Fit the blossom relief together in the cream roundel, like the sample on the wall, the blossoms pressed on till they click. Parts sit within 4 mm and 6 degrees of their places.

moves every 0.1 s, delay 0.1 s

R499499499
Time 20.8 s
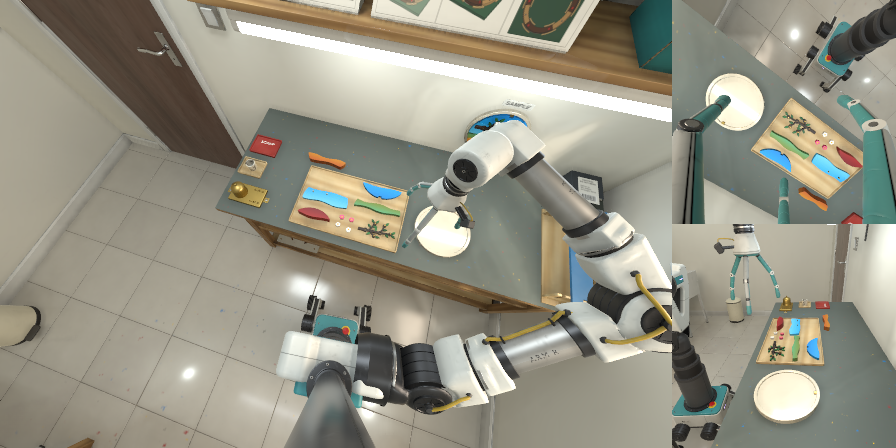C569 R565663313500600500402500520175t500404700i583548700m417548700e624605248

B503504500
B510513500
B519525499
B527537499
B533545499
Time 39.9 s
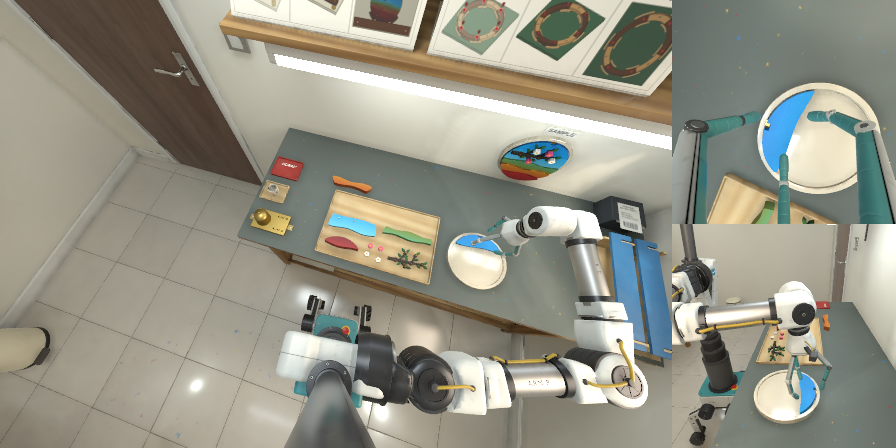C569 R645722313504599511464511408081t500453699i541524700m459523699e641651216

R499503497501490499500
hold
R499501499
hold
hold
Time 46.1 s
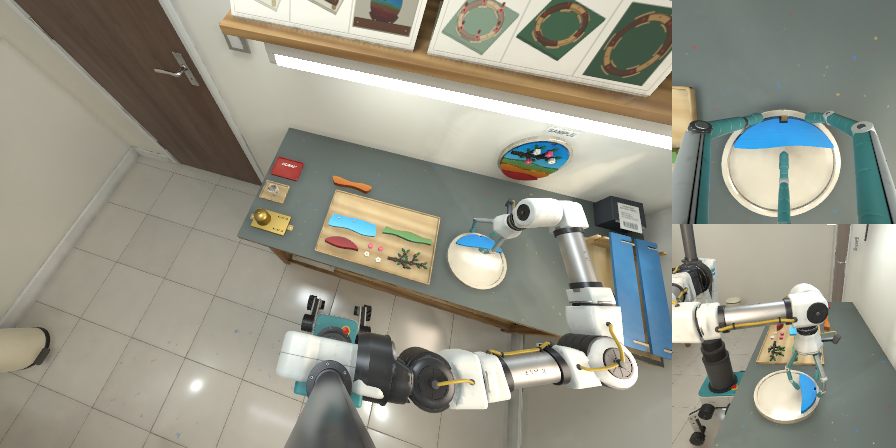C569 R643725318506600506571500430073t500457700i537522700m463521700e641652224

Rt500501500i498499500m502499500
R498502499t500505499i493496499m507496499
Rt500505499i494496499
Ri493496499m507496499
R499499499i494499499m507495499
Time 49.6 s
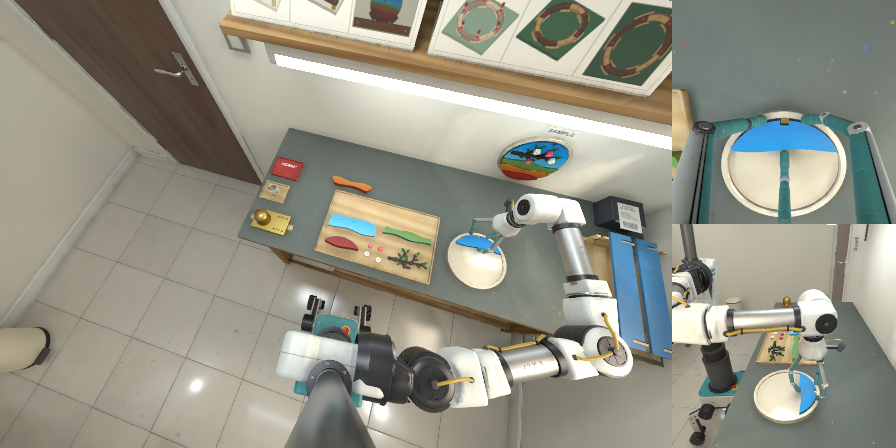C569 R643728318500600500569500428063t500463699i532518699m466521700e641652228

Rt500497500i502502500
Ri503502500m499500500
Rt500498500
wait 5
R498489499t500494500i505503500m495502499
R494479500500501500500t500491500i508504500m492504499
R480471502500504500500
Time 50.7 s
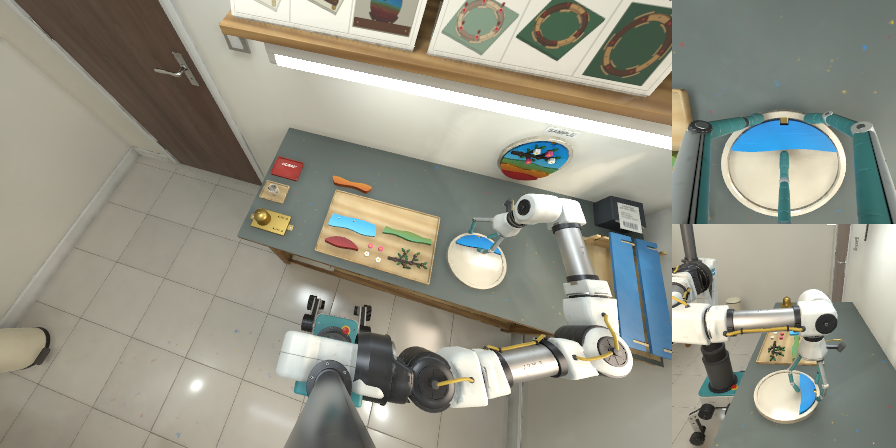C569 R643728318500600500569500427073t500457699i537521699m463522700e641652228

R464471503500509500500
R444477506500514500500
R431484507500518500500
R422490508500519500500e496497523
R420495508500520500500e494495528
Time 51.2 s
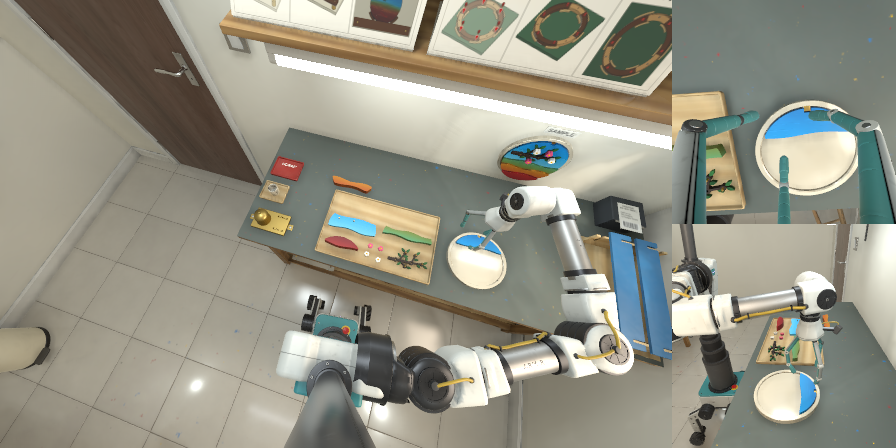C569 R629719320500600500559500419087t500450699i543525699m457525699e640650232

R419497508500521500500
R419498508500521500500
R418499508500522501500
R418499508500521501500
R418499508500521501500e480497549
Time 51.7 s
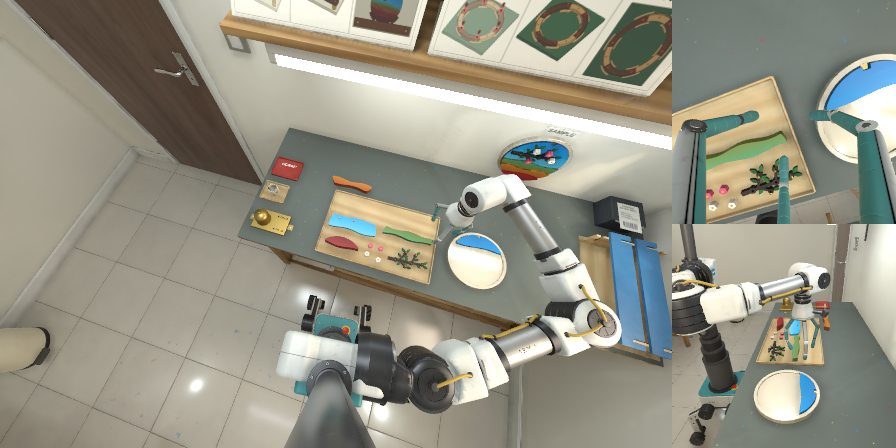C569 R595718325501600500531500405087t500450699i543525699m457525699e636649249

R418498508500521500500e477496551
R418498508500522500500e473494552
R419499508500522500500
R419499508500521501500
R419500508500521501500
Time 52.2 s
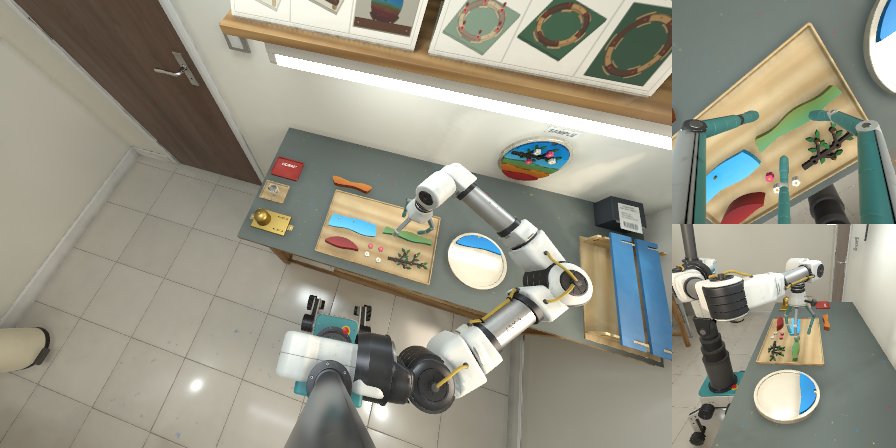C569 R566718328501600500505500400087t500450699i543525699m457525699e628646266

R419500508500521501500
R419500508500521500500e452497551
R423502507500520500500
R429504507501518500500
R444508505501515501500
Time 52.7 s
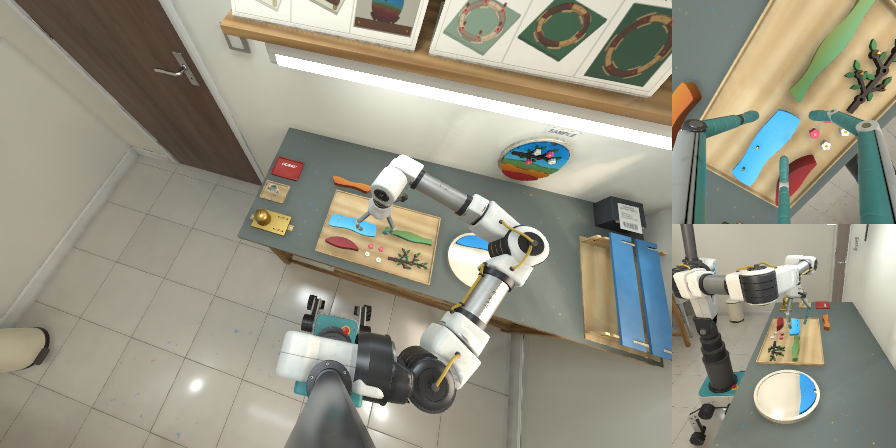C569 R535718332501600500477500403087t500450699i543525699m457525699e610645288

R459510503501511501500
R476510502
R487508501500503500500
R494505500
hold
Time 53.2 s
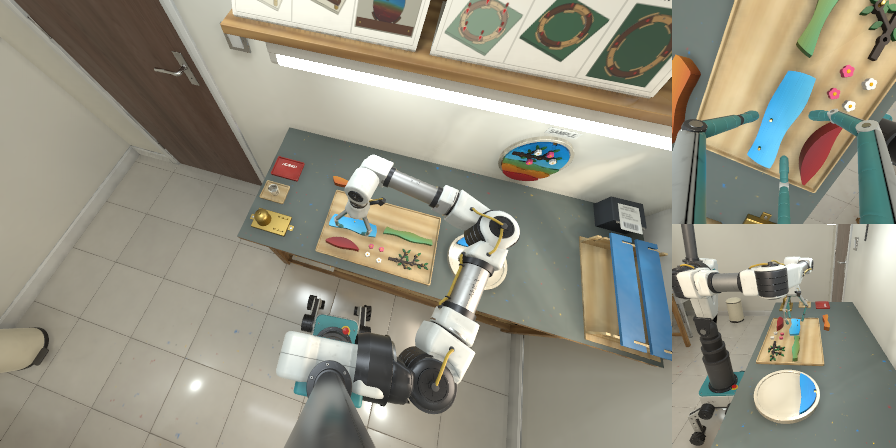C569 R519722334500600500463500407087t500450699i543525699m457525699e599647296

hold
hold
hold
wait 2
R499508500
R499516501
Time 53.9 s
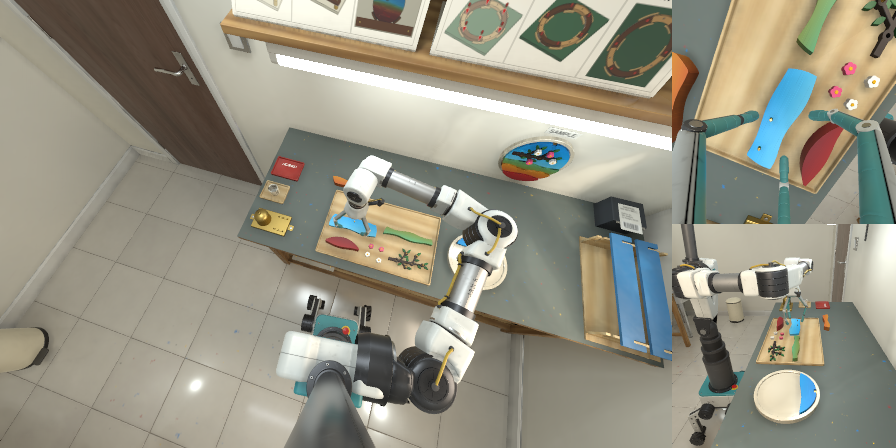C569 R519723334500600500463500407087t500450699i543525699m457525699e599647297

R499523501
R499522500t500503500i497499500m502498500
R499516499t500509500i493496500m507496500
R499510499t500501500i499499500m501499500
Rt500505500i493496500m507496500
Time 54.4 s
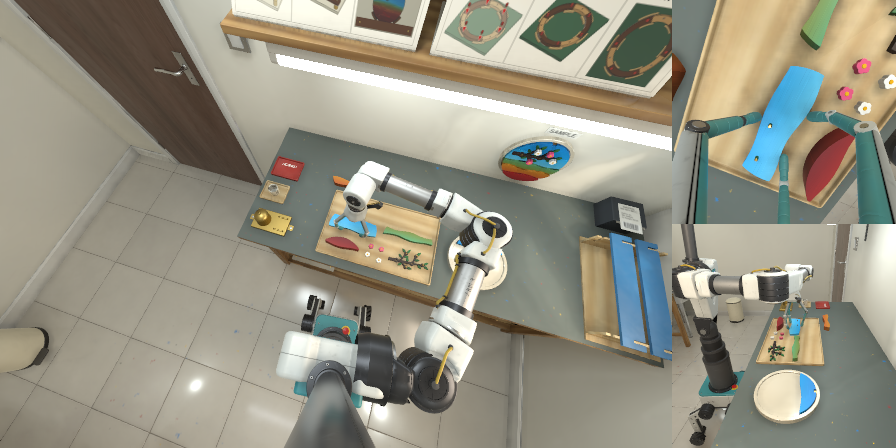C569 R519730334500600500463500407077t500456699i539523699m461523699e599651297

Rt500505500m506496500
Ri494496500
Rt500507499i494495499m505496499
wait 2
Rm502497500
hold
R499493499
R499484499
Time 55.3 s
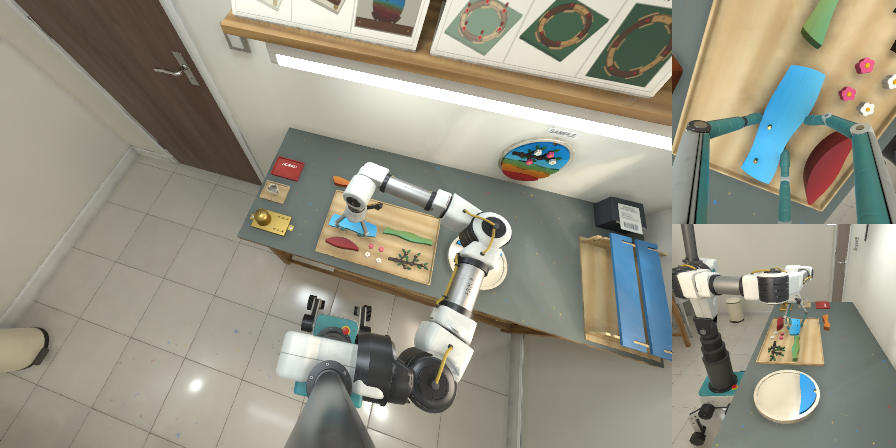C569 R519731335500600500463500407068t500457699i533522699m468520699e599652297

R506473497
R518464493
R536464488
R554469483e547485463
R567479479
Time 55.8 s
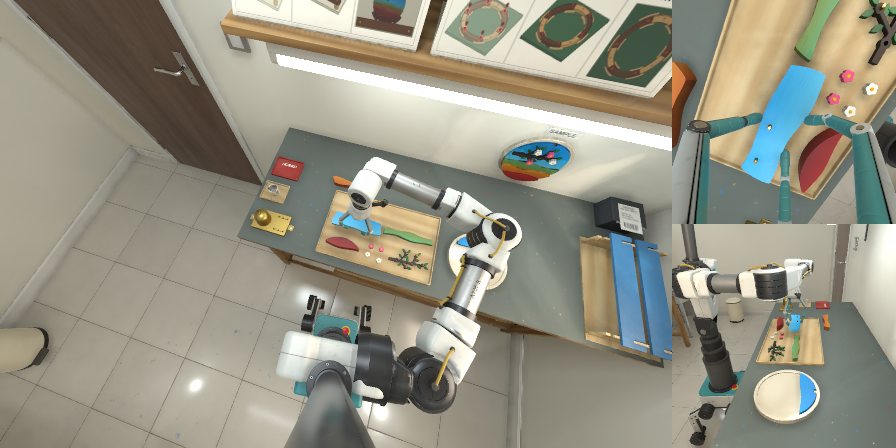C569 R524722333500600500462500407067t500457699i533522699m468520699e603647294

R575488477
R578494475
R579497475
R579498475
R578498475e541504431
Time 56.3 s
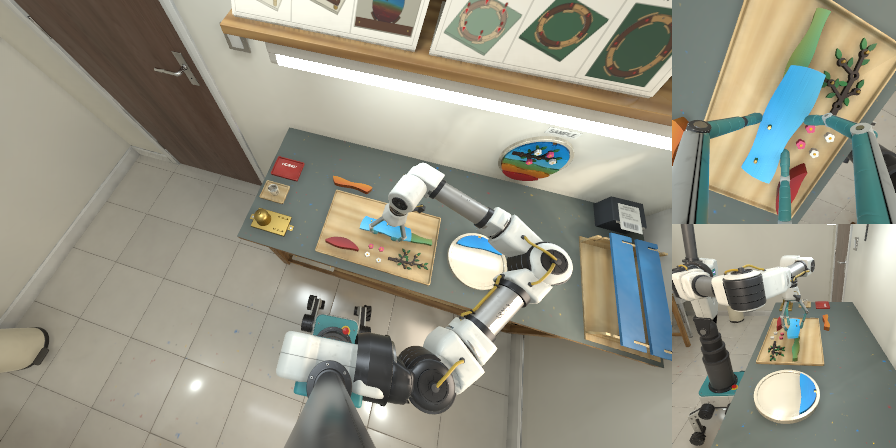C569 R552717324500600500462500407067t500457699i533522699m468520699e624646272

R578499476e537504428
R578498476e531504428
R578499476e525506430
R578498475500499499500e520505431
R579499475
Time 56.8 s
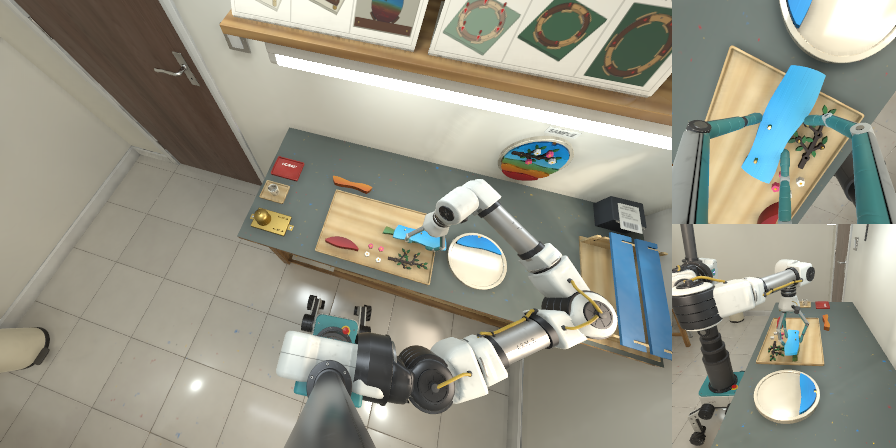C569 R586717314500600500463500407067t500457699i533522699m468520699e639648239

R579498476
R579499476
R579501476
R575504476
R569509478
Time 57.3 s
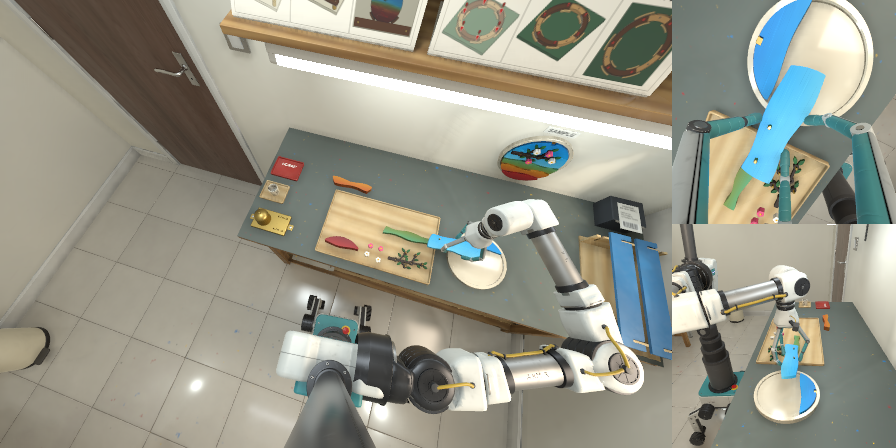C569 R615717305500600500463500407067t500457699i533522699m468520699e642650220

R556514482
R540518487
R523517492
R511514495
R503508498
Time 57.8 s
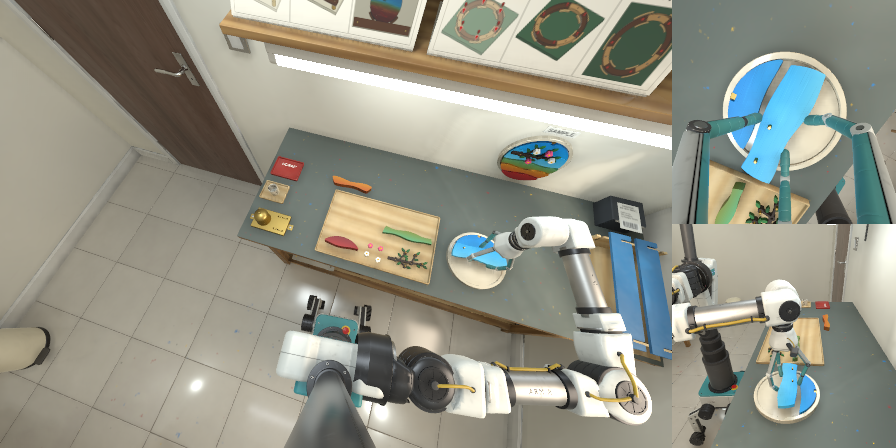C569 R637724298500600500463500407067t500457699i533522699m468520699e641652209

hold
hold
hold
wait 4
R499499499500499500500
R500500499
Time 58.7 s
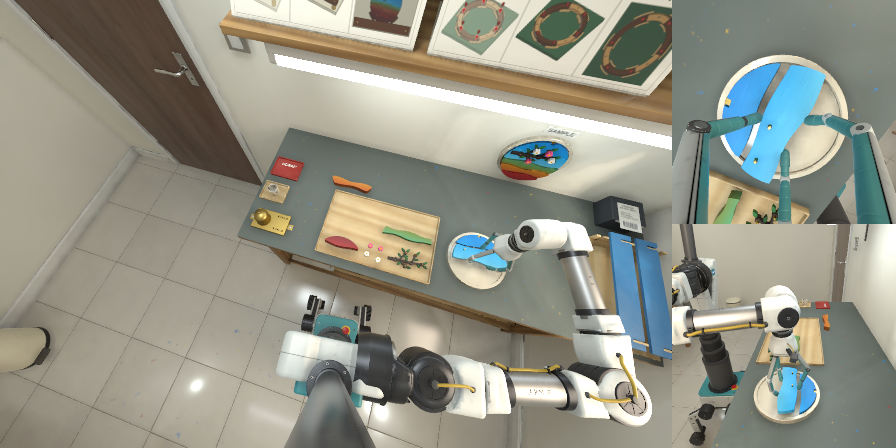C569 R637725298501600500463500407067t500457699i533522699m468520699e641652209

R500505499
R499510499
R499510499
Rt500506500
R499501500t500503500i500497500m498499500
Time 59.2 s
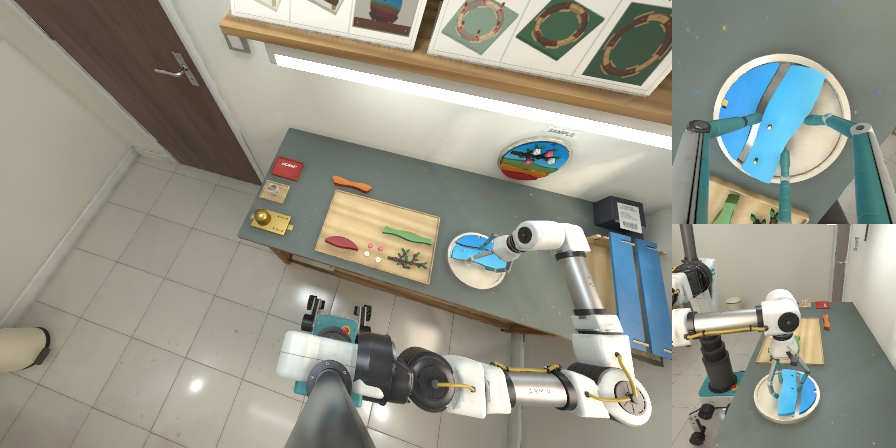C569 R638728298501600500464500407067t500457699i533522699m468520699e641652209

Rt500499500i505500500m494502500
Rt500496500i509502500m491503500
Rt500496500i509502500m491503500
Rt500495500i507502500m494502500
R499498500i502501500m498501500
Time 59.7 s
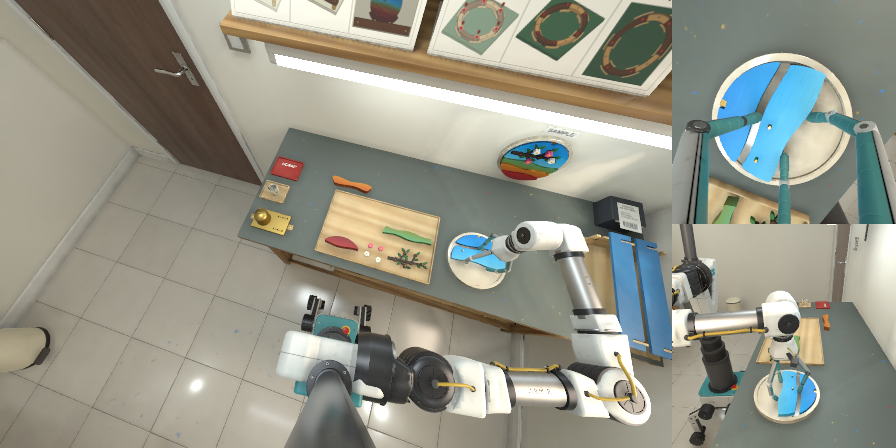C569 R638729298501600500464500407079t500455699i540524699m460523699e641653209

Rt500494500
R499498500m501500501
Rt500494501
Rt500494501
Rt500493501
Ri499499500
Rt500493500
hold
Rt500492500
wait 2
R499499500504500500500t500491500
R499499499507500499500
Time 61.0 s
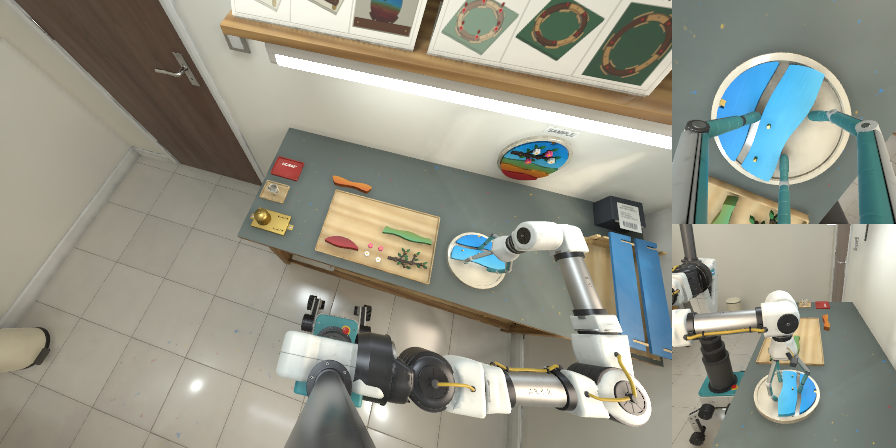C569 R638729298501600500464501407082t500454699i542524699m459524700e641653208

R499498498510500498500
R498498498511500497500t500491500
R499498502510500497500
R499498505508500498500
R500498508
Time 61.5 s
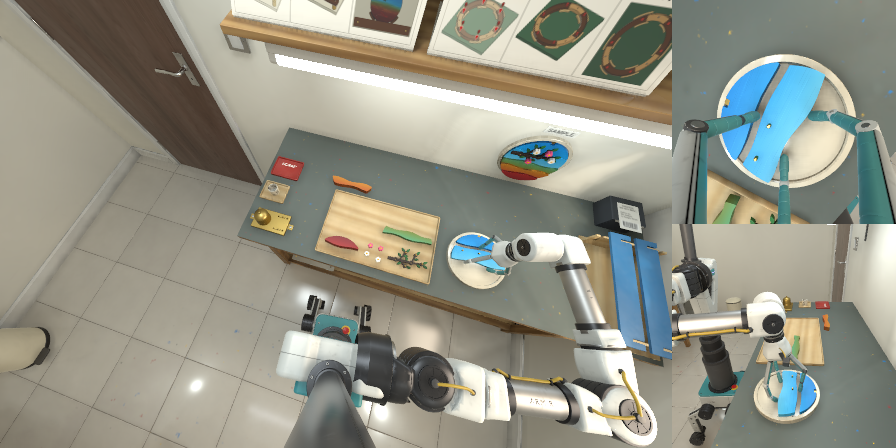C569 R638729298504599512464512407083t500452699i542524699m459524700e640653201

R501498510
R501498509501500499500t500489501
Rt500490501
Rt500505500
Rt500507500
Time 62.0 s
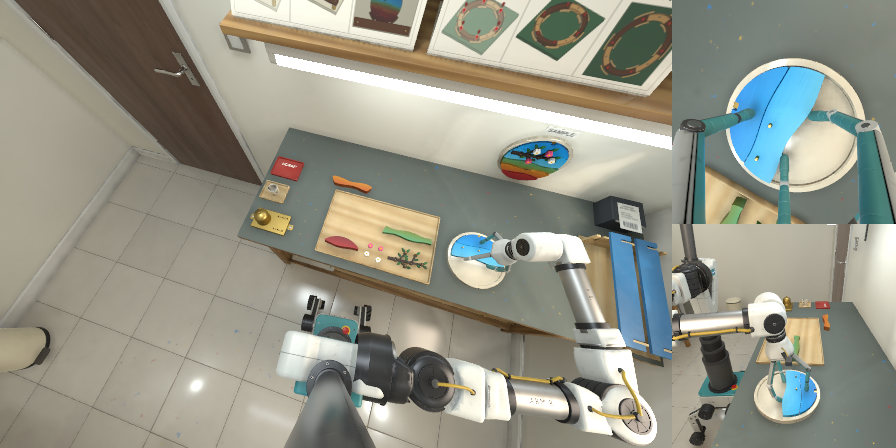C569 R638729301505599515464515408089t500444700i542524699m459525700e640652201

Rt500506500
hold
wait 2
R498491498
R497484498t500503500i498499501m502498500
R495478500498498501500t500508500i493496501m507495500
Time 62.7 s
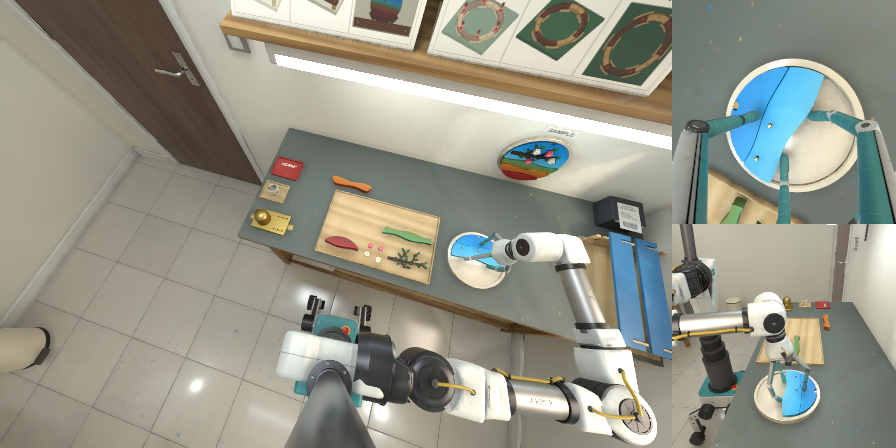C569 R638728301505599515464516408084t500452700i542524699m459524700e640652201

R490477502495496501500t500512499i490494500m510494499
R477478509493489501500t500506500i495498500m504498500
R462479515492481500500t500511498i487493497m513492497
R447484520493474499500t500502500i498499500m502499500
R438489523495469499500t500506499i493496499m507496499e502495547
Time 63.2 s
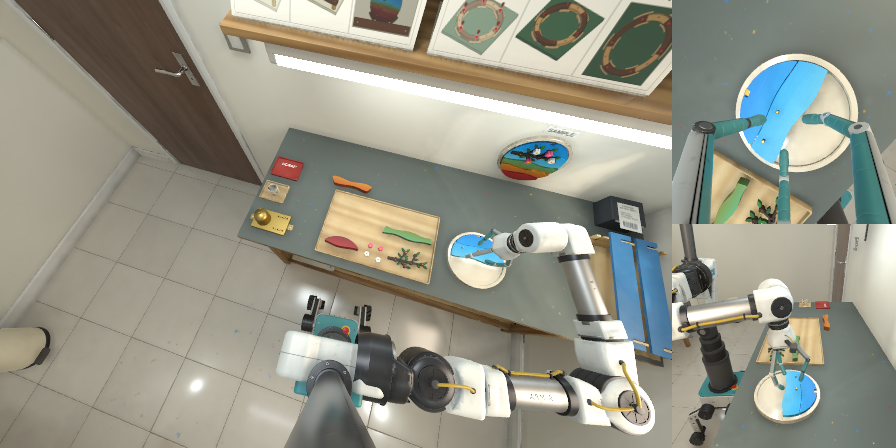C569 R633720303503600509473510404058t500465699i531518699m469518699e641652207

R434494524496467499500t500499501i502501501m498502501e499494550
R432496525497466499500e497493551
R432497524497466499500e494494554
R431499524497466499500e491496557
R431500524497466500500e489496556
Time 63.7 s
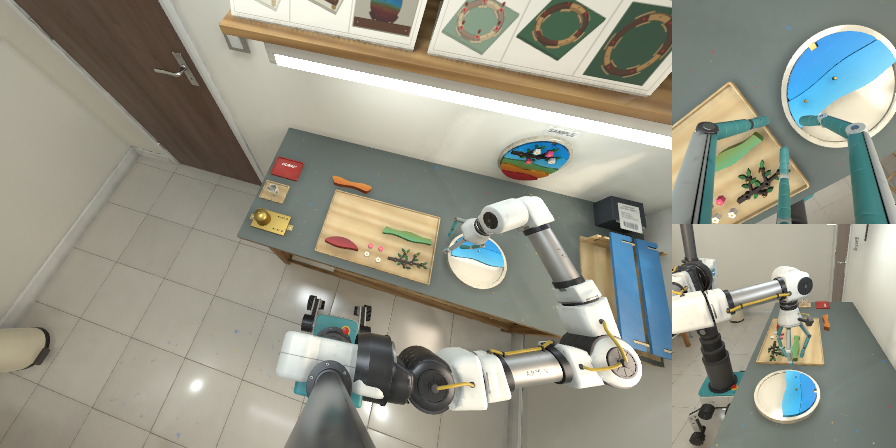C569 R605717313501600504521503402054t500467700i529517699m472517699e640649232

R432501524498467500500
R435503524498468501500
R441507521498471501500
R453511516499477501500
R467514511499484501500
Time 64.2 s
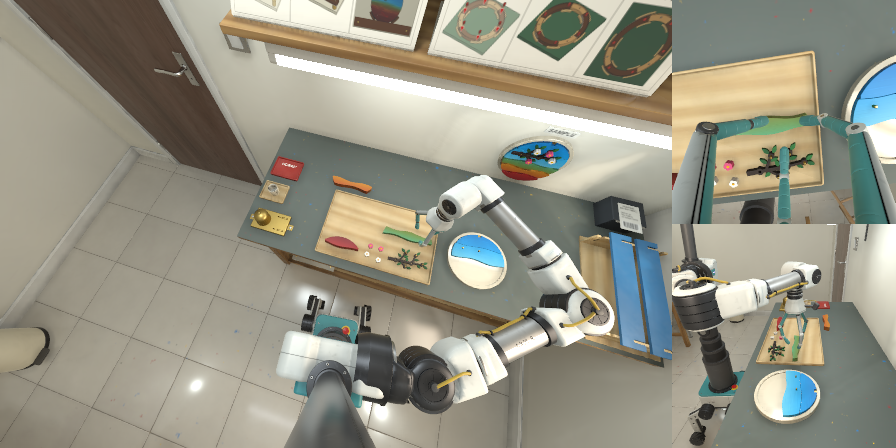C569 R582719322501600501558500419054t500467700i529517699m472517699e636648251

R480513505500490500500
R490510502
hold
R498502500
hold
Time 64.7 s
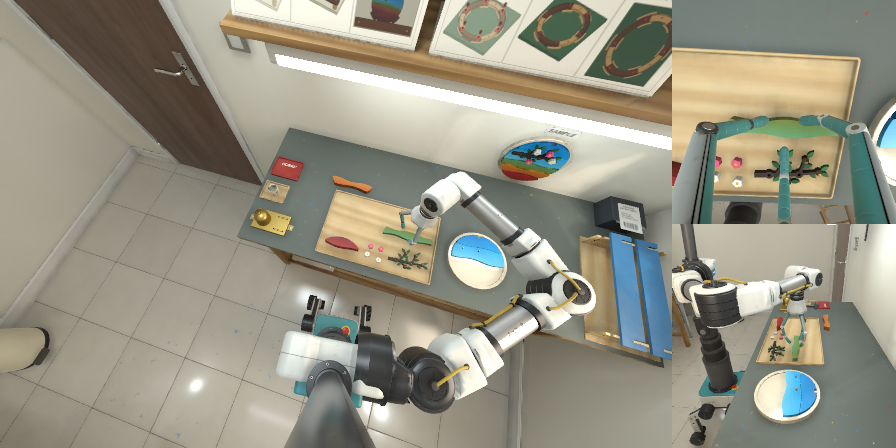C569 R574724325500600500570500429054t500467700i529517699m472517699e632650259

hold
hold
R499499499
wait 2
R499504499
R498510499
R498514499
R498514500t500503500i498499500m501499500
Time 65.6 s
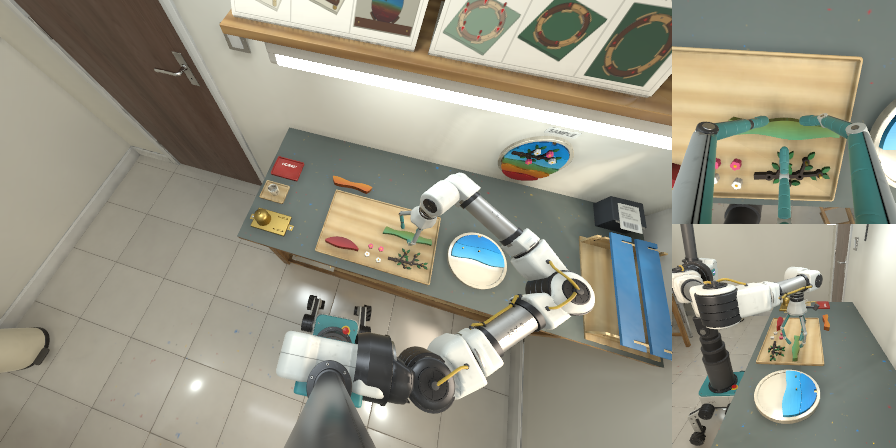C569 R574725325500600500570500429054t500467700i529517699m472517699e632650259

R499510500t500509500i493496500m506496500
Rt500511500i490494500m509494500
R499502499t500503499i497498499m503498499
R499500499t500503498i496498498m506497498
Ri497500499
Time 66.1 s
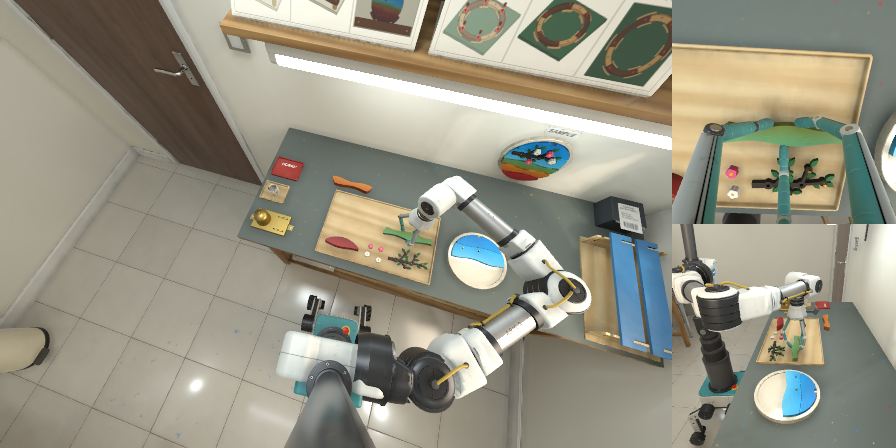C569 R574729325500600500570500429041t500475700i523512699m475514699e632652259

Rt500505500i494499500m508496499
Rt500504500
Rm507496499
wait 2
R499488499500501500500e501494498
R500477498500502500500i494501498e502490496
R505466496500510500500e505486490
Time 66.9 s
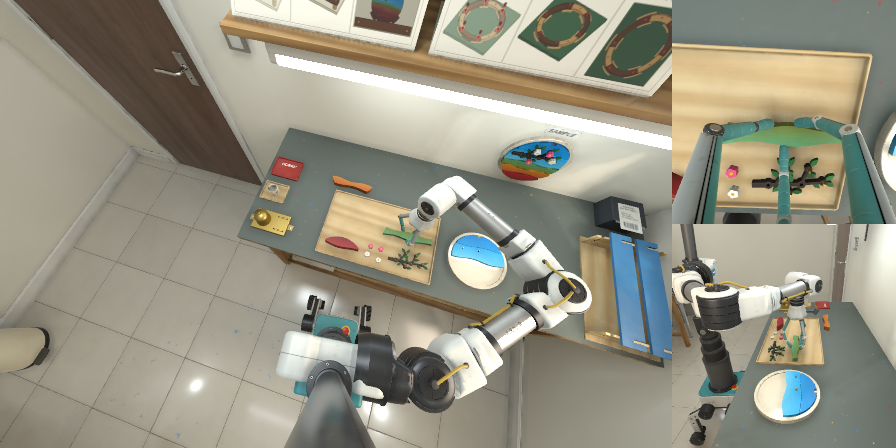C569 R574727325500600500569500428039t500476699i521512699m475514699e632651259

R512462491500519500500
R521466487500532500500t500502500i496501500m507496499
R528474483500542500500
R533485481500549500500m507496498
R535492480500552500500t500501499
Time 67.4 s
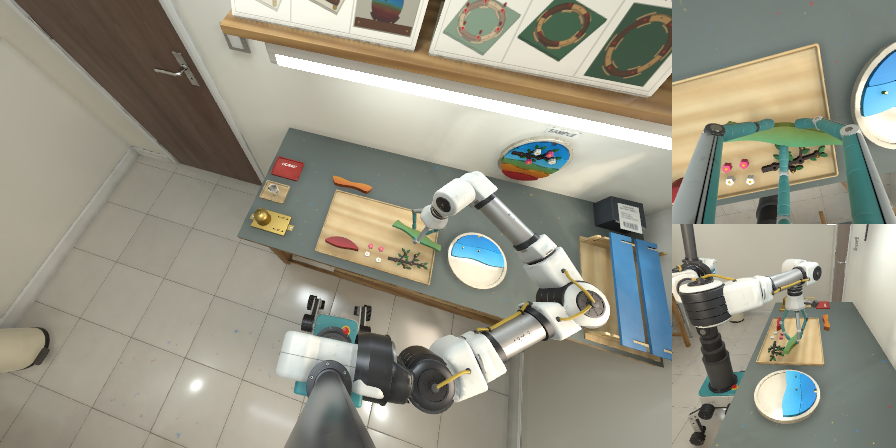C569 R582716320500600500534500406039t500476699i521513699m474515700e636647250

R536496480500554500500
R536498479499554500500
R536498479499554500500t500502500i496500499m509496498e510501462
R536499479499553499500
R535498480500553499500
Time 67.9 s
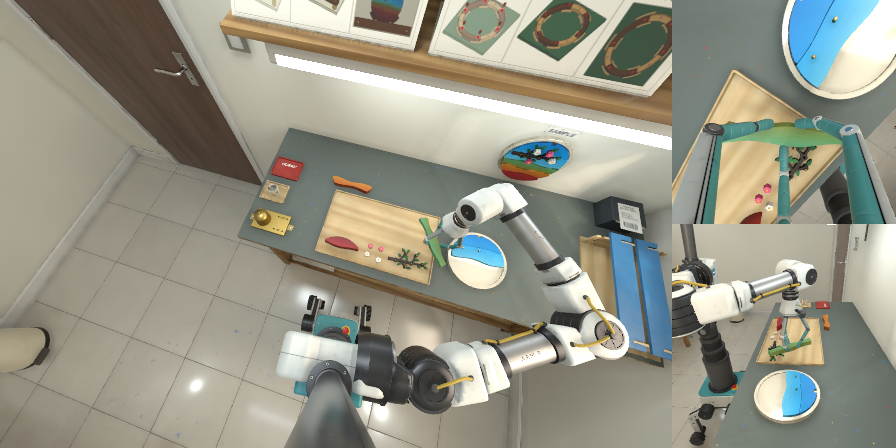C569 R595715313499600500468500405039t500476699i521513699m475515700e639648238

R535499479500553499500i495500499
R535498480500554500500
R536499479500554500500
R536499479499554500500
R536499479499554499500
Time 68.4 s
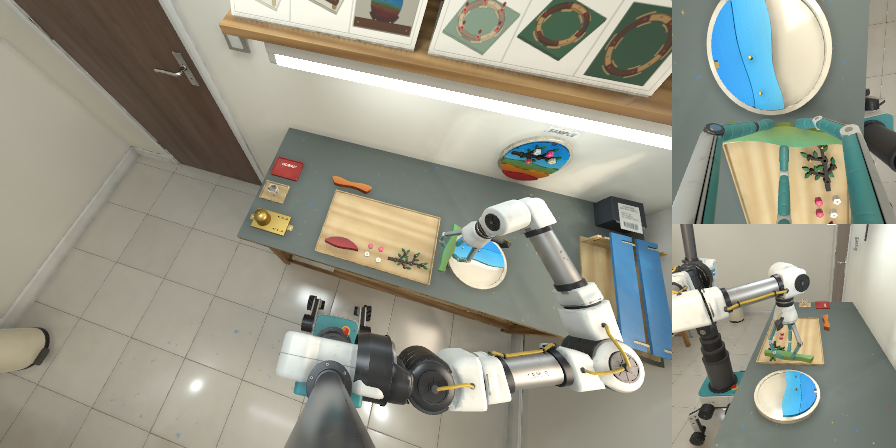C569 R611715304499600500409500458039t500476699i521513699m475515700e642650221

R536498479499554499500
R536498480500554499500
R536499480500553500500
R535501480500553500500
R533506481500550500500
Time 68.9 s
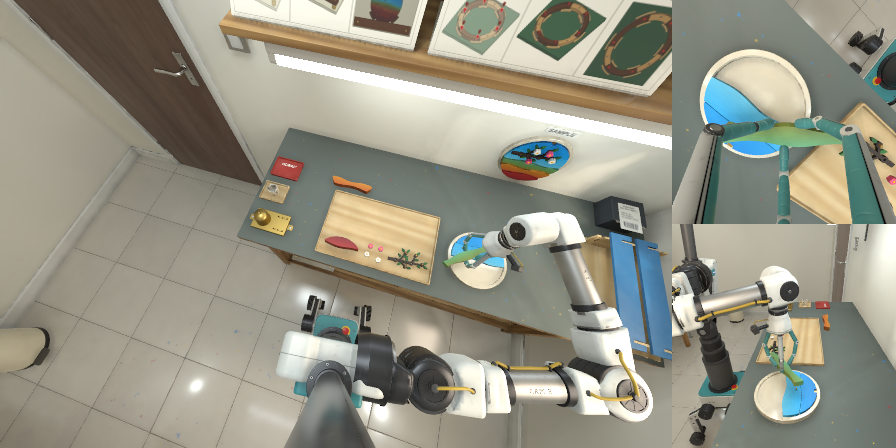C569 R624715297500600500403500523039t500476699i521513699m475515700e641651211

R530511482500546499500
R523516486500535499500
R515518490500524499500i496500499m507496498
R508516494500513500500
R503511497500506500500
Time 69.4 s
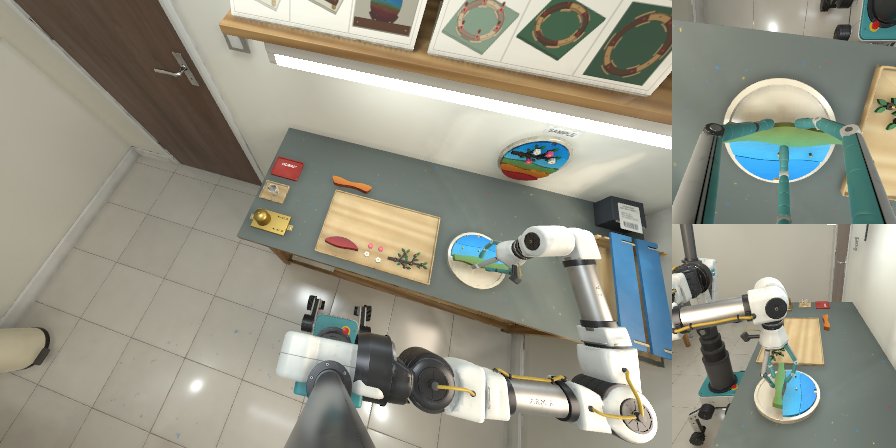C569 R634721291500600500427500569039t500476699i521513699m475515700e640652203

hold
R499502499
hold
hold
hold
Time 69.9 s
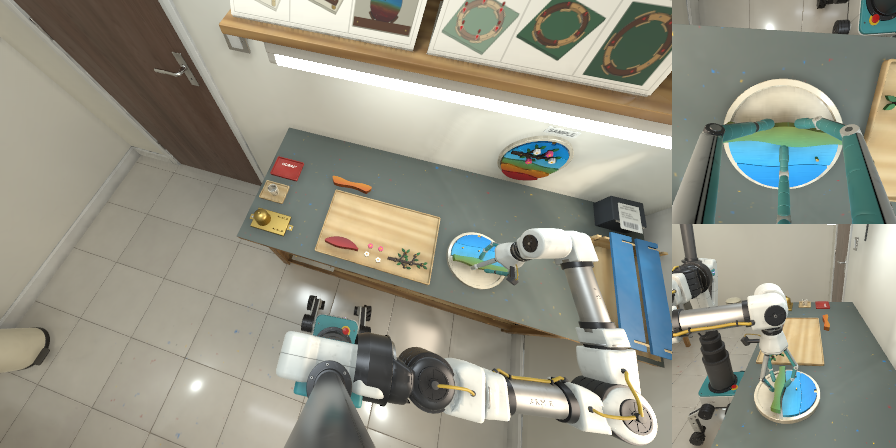C569 R635723291500600500430500571039t500476699i521513699m475515700e640652202

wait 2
R499499499501499500500
R500500499502498499500
R500503498
R499506499
R499507500501500500500
R499507501
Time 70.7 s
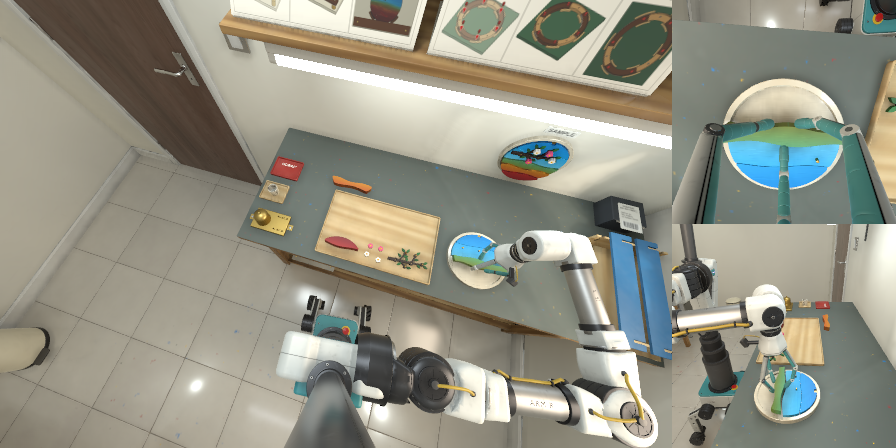C569 R635724291501600501429499570039t500476699i521513699m475515700e640652200

R500504501
Rt500501500i497500500m506497499
Ri499500500m502499500
Rt500499500i501500500m499500500
Ri501501500m499501500
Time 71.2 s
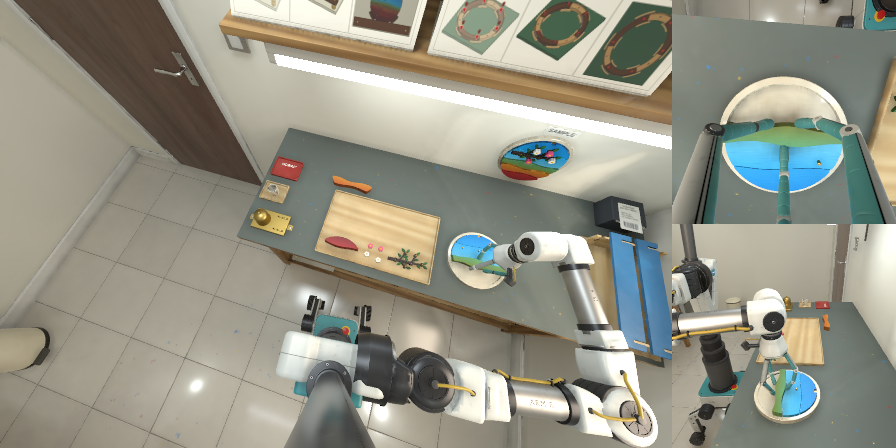C569 R636727291500600502429499570040t500476699i522513700m474515700e640652201

Rt500498500i502502500m499501500
Rt500497500i502502500m498501500
Rt500496500i503502500m497502500
Rt500495500i503501500m498501500
Rm501500500
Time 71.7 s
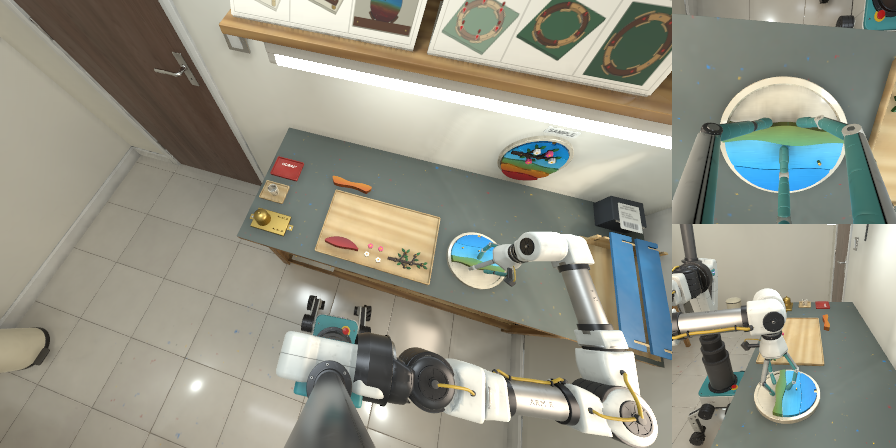C569 R636727291500600502429499570047t500472699i525515700m472517700e640652201

Rm502499500
Ri501500500
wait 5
R498492499t500505500i496498500m505497500
R497485501500499500500
R490478506500495500500t500501500i498499500m502498499
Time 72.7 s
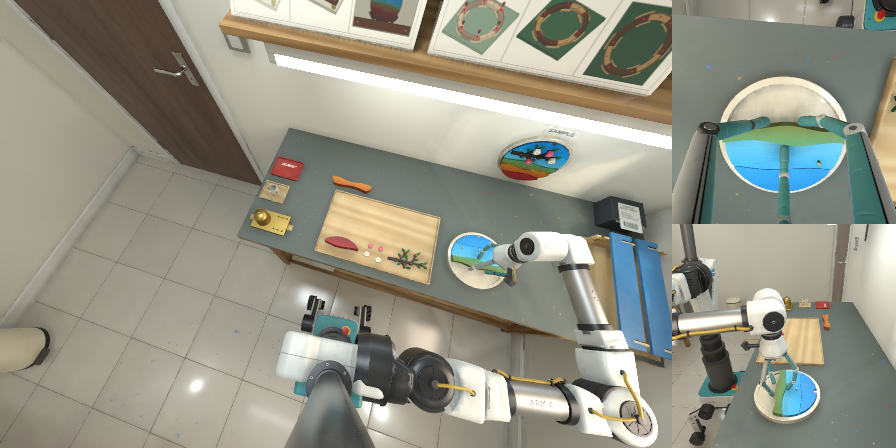C569 R636726291500600502429499570048t500470699i526515700m474516700e640652201

R480475514499491500500t500509497i488493496m512493496
R466478524499484500500t500501500i499499500m501500500
R454483533499478499500i502501501e504495545
R445490540499473499500e503492552
R441494543499471499500m498501500
